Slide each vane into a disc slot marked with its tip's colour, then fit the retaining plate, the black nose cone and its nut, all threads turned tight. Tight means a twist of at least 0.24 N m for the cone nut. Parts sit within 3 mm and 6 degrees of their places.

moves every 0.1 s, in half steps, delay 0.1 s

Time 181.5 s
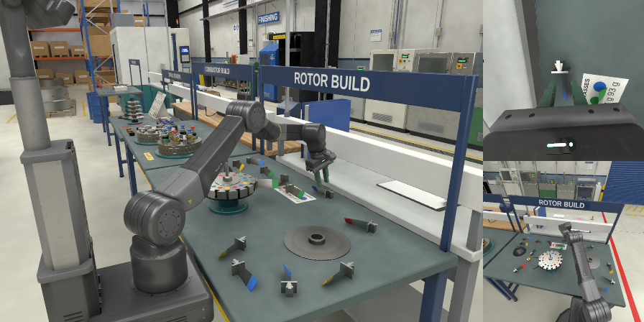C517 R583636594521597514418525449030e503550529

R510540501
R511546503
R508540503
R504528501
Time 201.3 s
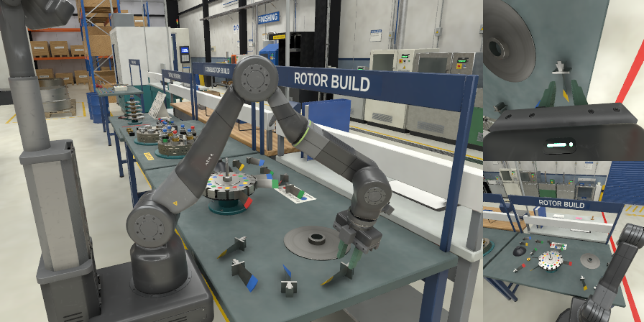C517 R567636452486597521552525418030e508515455

R493540510
R491546511
R493538510
R494526506
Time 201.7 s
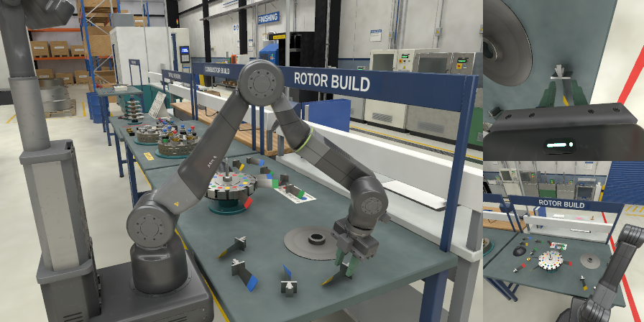C517 R566644454486597521552525418030e512519456

R494512503
hold
R499498501
R500498500500502500470
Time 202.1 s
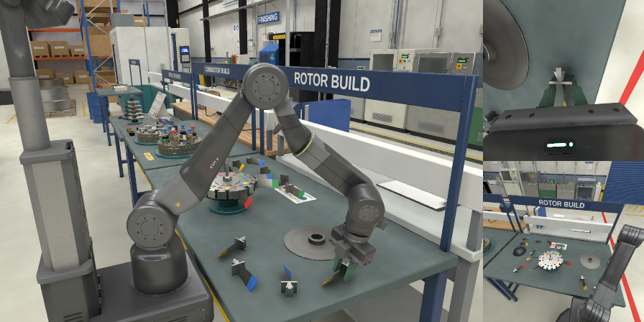C517 R565647455486597521552525418030e514520457

hold
hold
hold
hold
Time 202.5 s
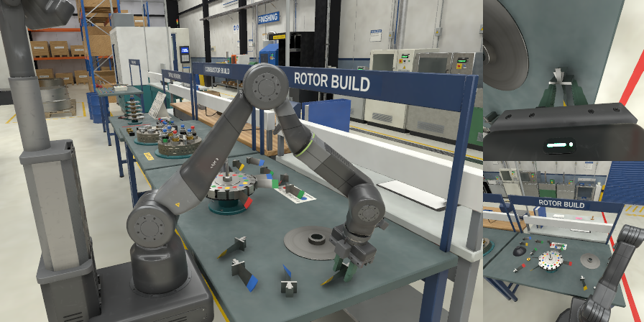C517 R566647455486597521551525418030e514520457

hold
hold
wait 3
R497478503501498499500
R497458508501496499500
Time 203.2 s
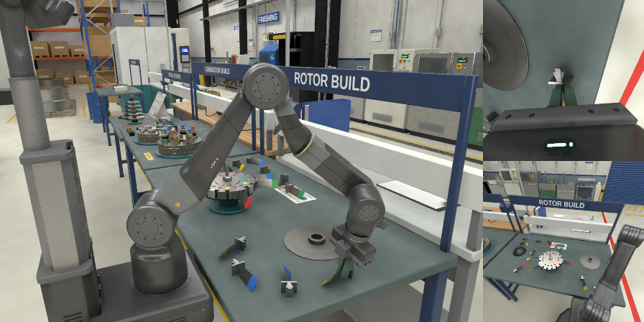C517 R566647455486597521551525418005e514520457

R491448534500484500500
R484450564500468500500
R480454596500450500500
R476458614500440500500
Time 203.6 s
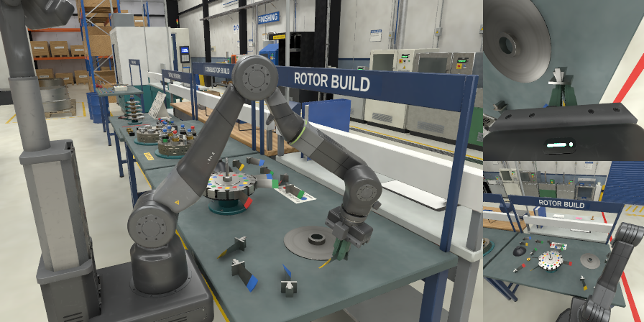C517 R564637464483597519565525428005e508515461

R473464626500436500500
R471468627500434500500
R469470627500434500500
R463470624501434501500
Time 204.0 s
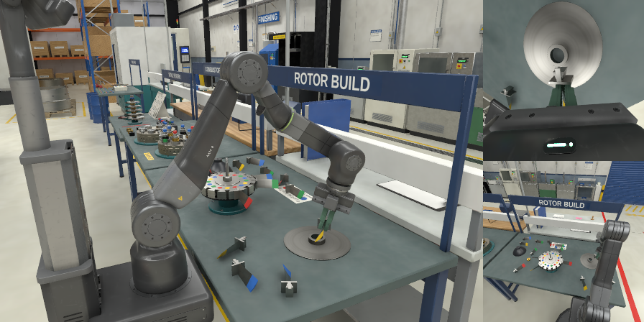C517 R559629491477597508591525467005e502513475

R456470620501432501500
R447470617500432500500
R439470614501432499500
R433470609501432501500
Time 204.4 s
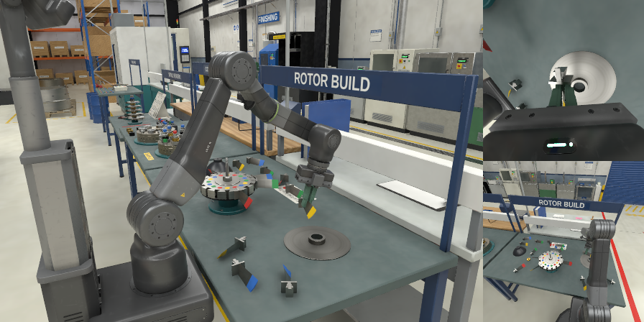C517 R549623518476597495596525516005e495513489

R426470604501432501500
R422472600501434501500
R416472597501434501500
R416474595500434500500
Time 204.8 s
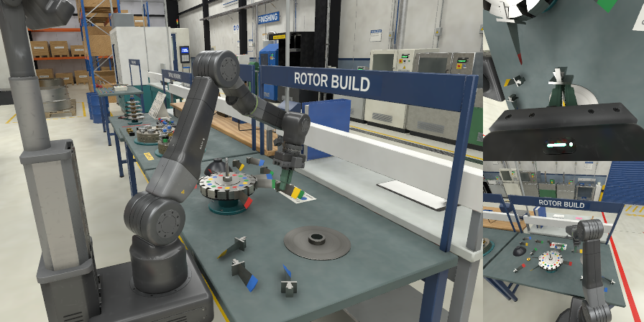C517 R533617541481597484575525561005e484512500

R421480588500440500500
R431490578501448501500
R449502556501460501500
R467512535500474500500
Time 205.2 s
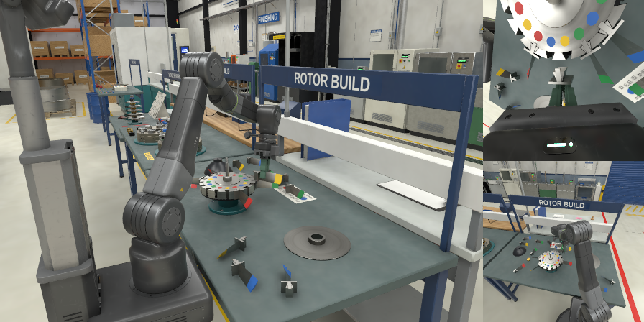C517 R517614559489597477543525587005e473513509

R486518514500488500500
R496518501
R499510496
hold
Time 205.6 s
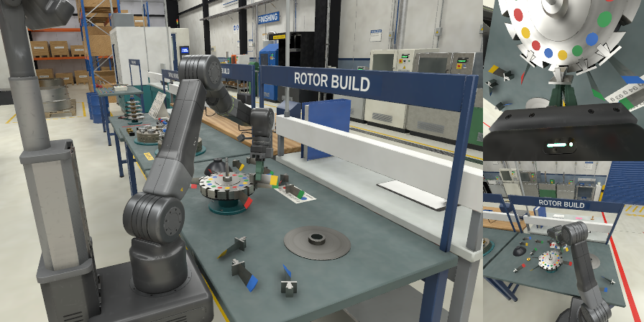C517 R515618563491597476536526590005e471515513

hold
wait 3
R500496494
hold
hold
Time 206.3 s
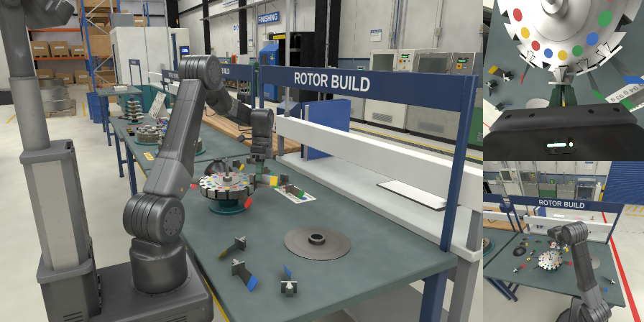C517 R515618562491597476536526590005e471515513

R500498497
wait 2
R499502499501500499500
R499506499
R497512497
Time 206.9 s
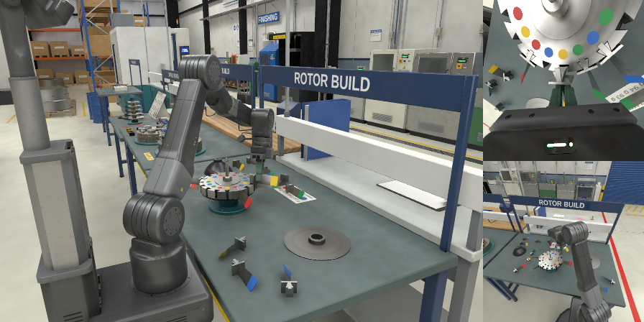C517 R515618562491597476536525590005e471515513

R497516497
R499524499
R500528497
R500526497
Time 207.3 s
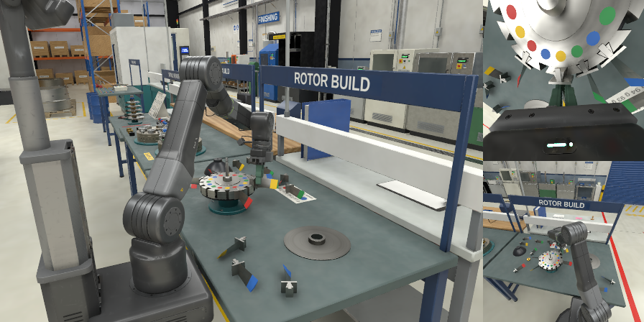C517 R515622562491597477536525590005e472516514

R499520499
R499510499
hold
R500498497
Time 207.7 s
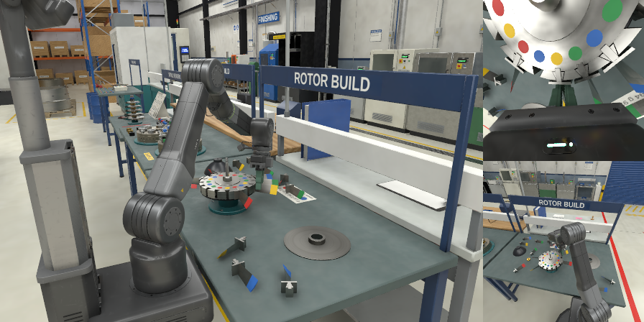C517 R515627562491597477536525590005e473518516

hold
R500500497501500499525
hold
hold
hold
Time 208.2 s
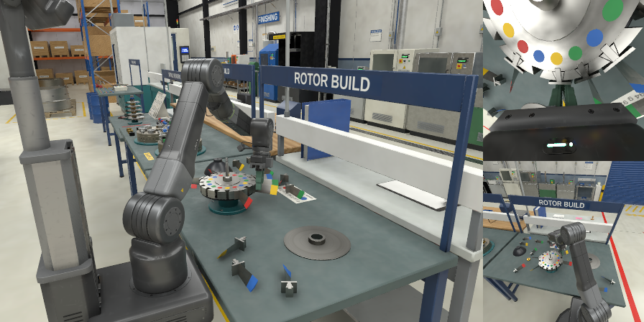C517 R515627562492597477536524590005e473517516

hold
R497498497
hold
hold
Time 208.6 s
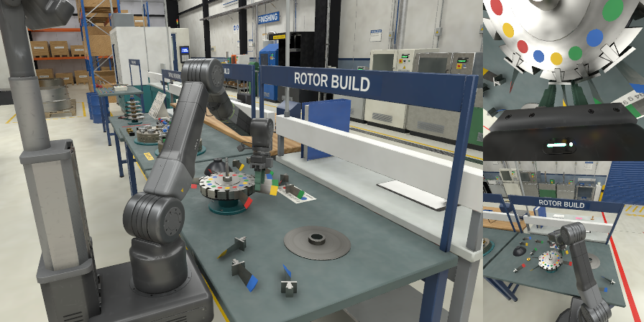C517 R515627562492597477536524590030e473517516

R500498497
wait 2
R500484500
R501470504
R501450507
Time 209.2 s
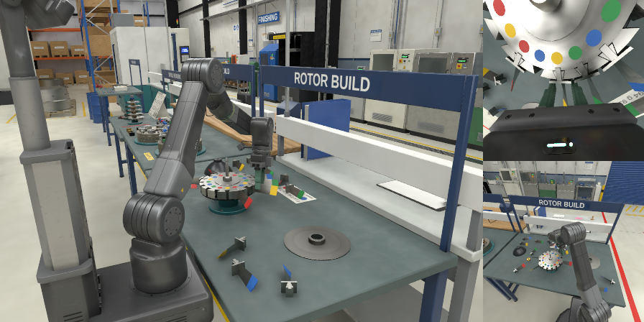C517 R515625563492597477536524590030e472517516

R501436507
R500436503
R500450500
R500472497
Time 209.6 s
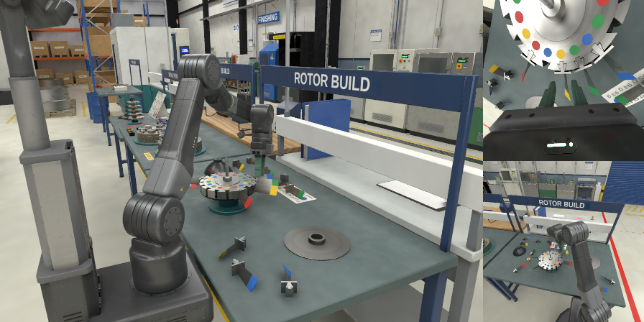C517 R515613564492597477536524590030e471514512

hold
hold
hold
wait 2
B500503500
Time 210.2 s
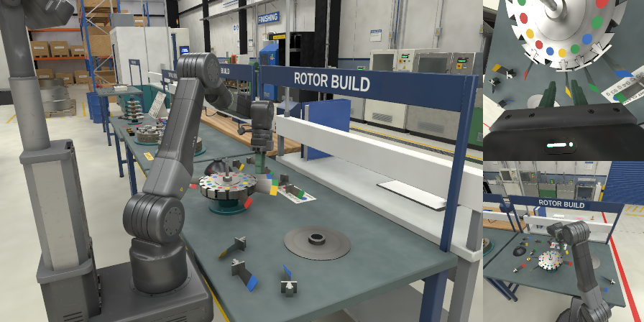C517 R516611564492597477536524590030e470513511

B499509500
B499517501
B499524501
B498530501
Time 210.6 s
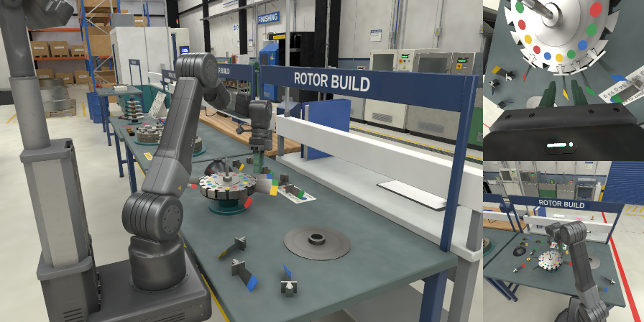C517 R513611568492597477536524590030e468513515

B498536501
B498542502
B498548502
B497553502
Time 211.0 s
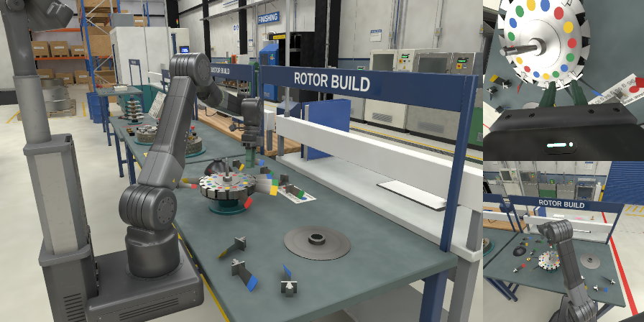C517 R506611584492597477535524590030e462513528

B497557502
R499498499 B496561502
B496564502
B496567502
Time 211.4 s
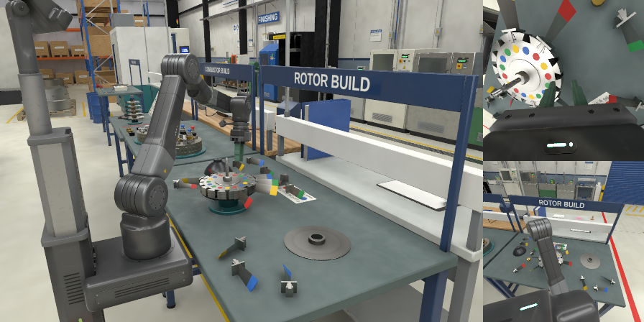C517 R494611607492597477535524591030e451513551

B496570503
B496572503
B496573502
B496573502
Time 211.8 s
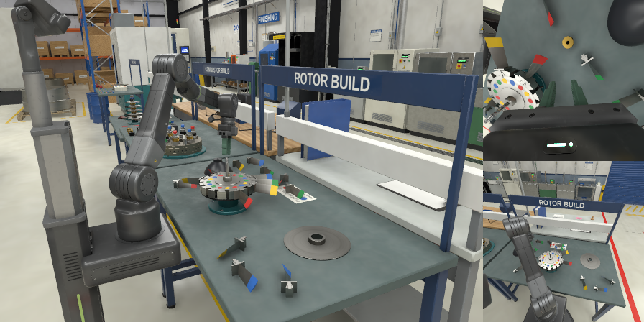C517 R479611635492597477534524591030e437513578

B496573503
B496572503
B496570502
B496568502
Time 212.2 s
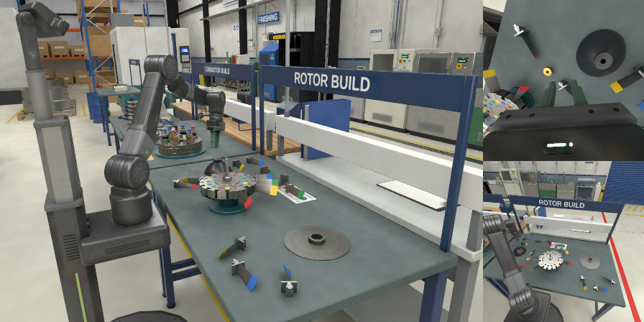C517 R464611664493597477534524591030e422513606

B497565503
B497562503
B497558502
B497554501
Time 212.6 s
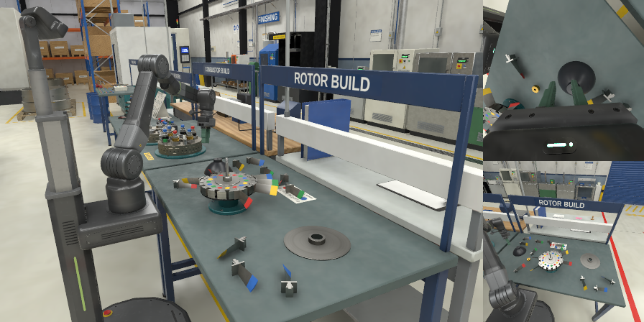C517 R450611689493597477533524591030e408513632

B497548501
B498543502
B498537502
B498531501
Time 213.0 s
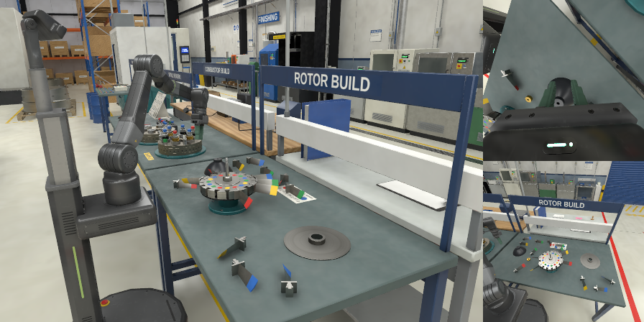C517 R440611708493597477532524591030e398513651

B498524500
B499518501
B500511501
hold
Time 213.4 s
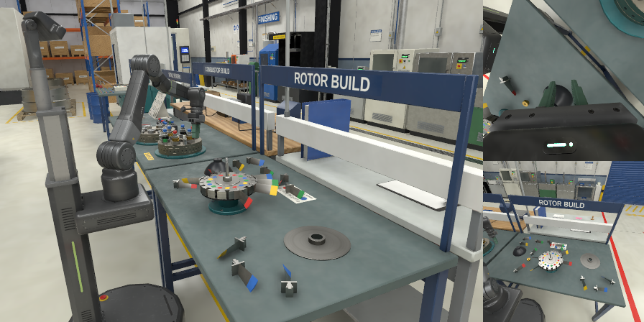C517 R435611716493597477532524592030e393513661

hold
hold
hold
hold
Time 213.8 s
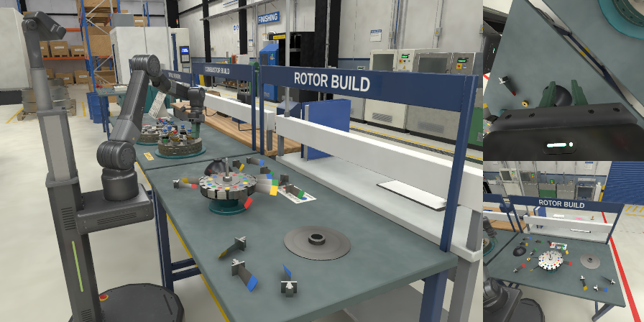C517 R436611717493597477532524592030e392513662

R517504494500508500500
R540510486500516500500
R571520480500528500500
R596526478500538500500
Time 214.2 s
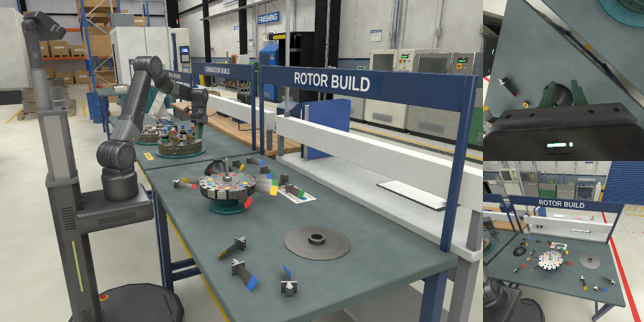C517 R441613715491597477540525588030e395515662

R615534471501546501500
R622538469501550501500
R625538469500550500500
R623540471500550500500
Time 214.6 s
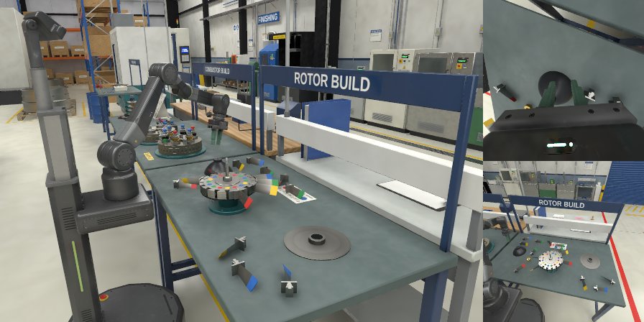C517 R466621709482597482567525569030e411523664

R615542471501548499500
R602542472501542499500
R575538479501532499500
R547532485500520500500
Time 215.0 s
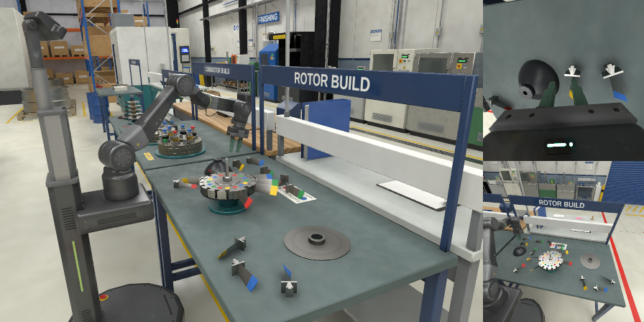C517 R490630704477597489587525543030e429536664

R518526490499510499500
R501520496
R496510499
hold
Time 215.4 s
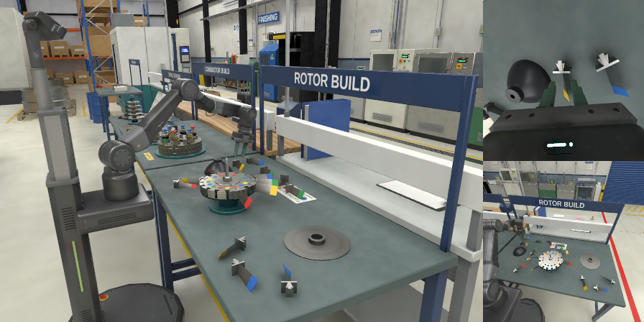C517 R494636702477597490589525537030e434541664

hold
R496510499
R493526499
R490540499
R489546497
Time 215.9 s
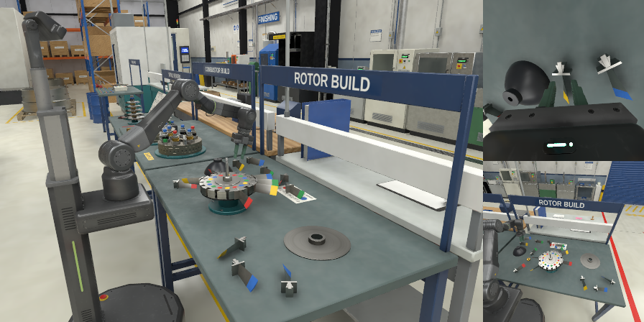C517 R493639702477597490589525537030e434542665

R487538496
R490526496
hold
R499502499
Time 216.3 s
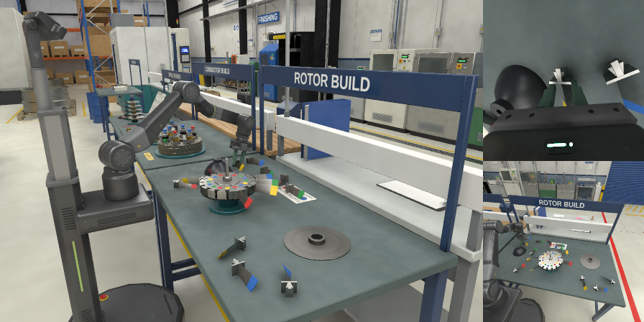C517 R491647702477597490589525537030e435544666

R500498497501502499470
hold
R499498499500500500500
R499498499
